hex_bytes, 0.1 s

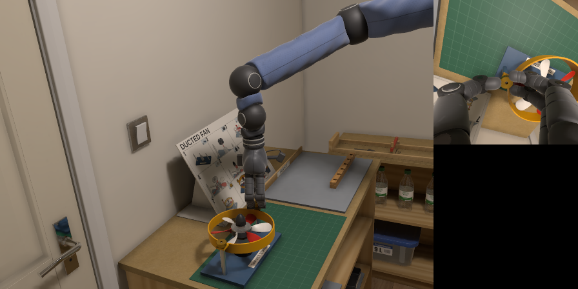R 64 596 1071, 0 100 -4, -16 -4 -99, 14, tips 0 -20 158, 15 14 159, -15 19 160. Base. Camera 705, -3 35 94, 100 10 0

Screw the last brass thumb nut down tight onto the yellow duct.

8067FD8017F87DEA53FFF800800800800800800800800800800800800
